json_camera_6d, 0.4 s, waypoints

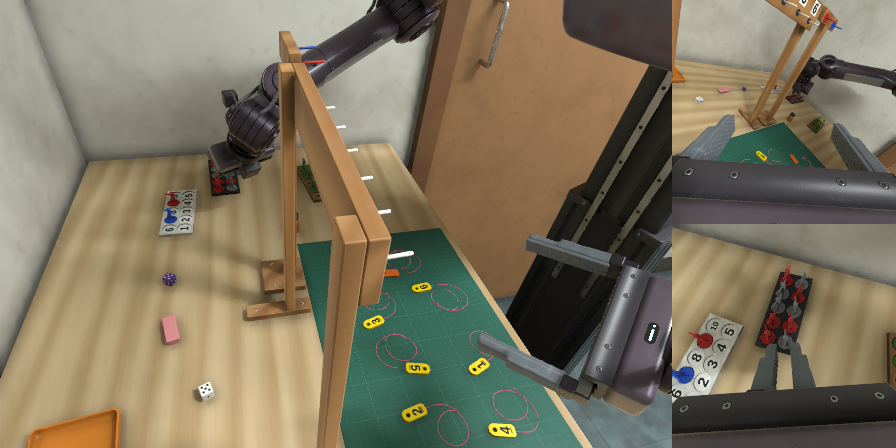R -212 -110 847, -39 23 89, 81 -38 45, 14. L 179 69 407, -77 -31 55, 55 -76 34, 110. Base. Camera 540, 6 -77 -64
{"right": {"position": [-0.212, -0.110, 0.847], "rotation": [-0.442, -0.896, 0.041, 0.809, -0.379, 0.448], "gripper": 0.014}, "left": {"position": [0.179, 0.069, 0.407], "rotation": [-0.315, -0.567, -0.761, 0.548, -0.763, 0.342], "gripper": 0.110}, "base": [0.000, 0.000, 0.000]}

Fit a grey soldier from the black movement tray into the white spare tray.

{"right": {"position": [-0.207, -0.108, 0.849], "rotation": [-0.411, -0.910, 0.046, 0.833, -0.355, 0.425], "gripper": 0.014}, "left": {"position": [0.179, 0.069, 0.407], "rotation": [-0.315, -0.568, -0.761, 0.548, -0.763, 0.342], "gripper": 0.110}, "base": [0.000, 0.000, 0.000]}
